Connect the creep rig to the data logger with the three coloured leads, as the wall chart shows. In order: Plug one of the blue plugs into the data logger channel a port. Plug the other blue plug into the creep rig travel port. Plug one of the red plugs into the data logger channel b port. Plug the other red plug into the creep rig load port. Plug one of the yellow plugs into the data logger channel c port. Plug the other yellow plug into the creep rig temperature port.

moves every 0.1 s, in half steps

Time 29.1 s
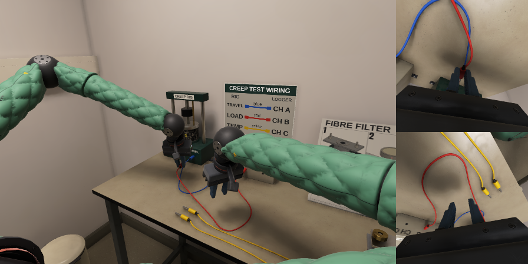C519 R507607406487594532408501461031e577543280 L474611469507594534402500521013e354508461

R404510479500482502500 L424504598500552500500e388546534
R436506484500488502500 L435506593502550500500e405552528
R467502491 L465512582502534500500e450548523
R488498496500496500500 L496520566500516500500e495542519
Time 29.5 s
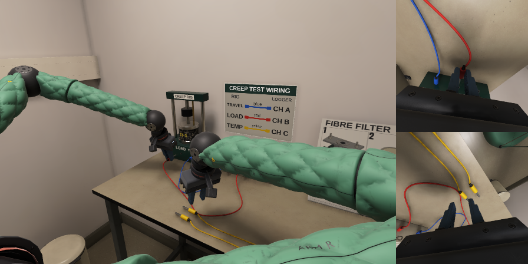C519 R492608402483594531412500452031e577540285 L461613489518594530415500552013e333516466

L515516545e524532514
R500498498 L517506533e527524510
L509500518
hold
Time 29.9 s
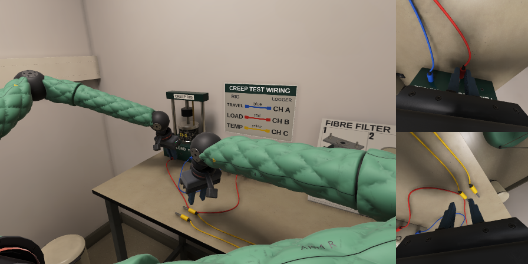C519 R493609402483594531413500451031e577540286 L465616497518594530416500554013e335520468

hold
hold
L498496498500502500500
hold
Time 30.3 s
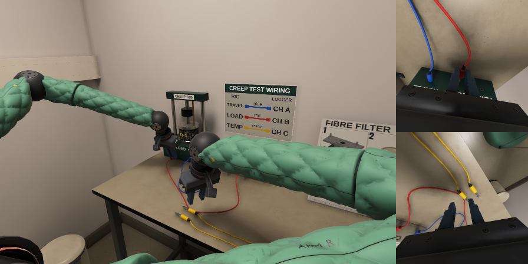C519 R492608402483594531413500451031e577540286 L464616497519594530416500554013e335520468

hold
hold
R490518513494496497497 L501500506
R482538524489492494497 L506500511
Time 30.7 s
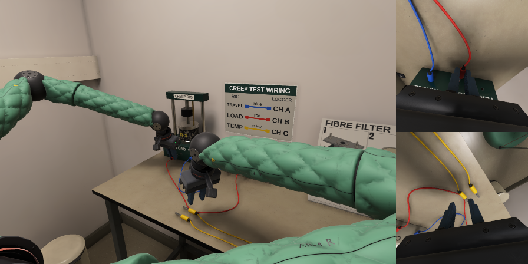C519 R492610403483594529413500450031e577539289 L465616497519594530416500554013e335520468

R482554528489492492500 L509502518
R485558522493494495500e495498572 L511500520
R490548511496496497500 L511496518
R496528501 L513494522
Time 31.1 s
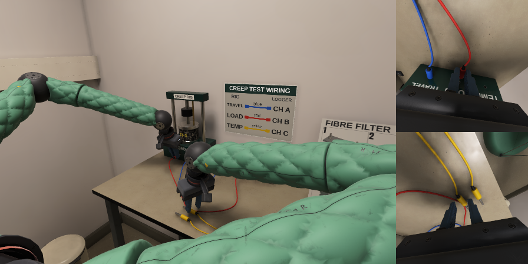C519 R489622408485596522416500446028e576538302 L468616501519594530416500554013e338522468

R498512498 L511498520
R498502498500500500472 L513498520e528514504
R496498499 L511498520
L511498522502500498500
